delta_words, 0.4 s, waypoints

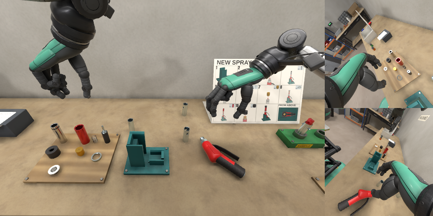R 185 259 326, -12 98 -18, -99 -11 6, 54, tips 15 12 124, 23 81 125, 6 82 125, -10 40 66, -21 39 59. L -220 178 308, 0 100 0, 99 0 -13, 46, tips 15 -16 124, 24 -77 125, 6 -77 125, -10 -40 66, -22 -39 60. Base. Head 0 22. Camera 1208, 0 59 81, 100 0 0

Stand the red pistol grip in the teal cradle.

R left 3 down 49 away 25 ccw 18 tipleft 3 open 1t500500500i500500500m500500500r500500500l500500499 L down 25 away 1 ccw 2 open 1t500501500i500500500m500500500r500500500l500500500 B500500500
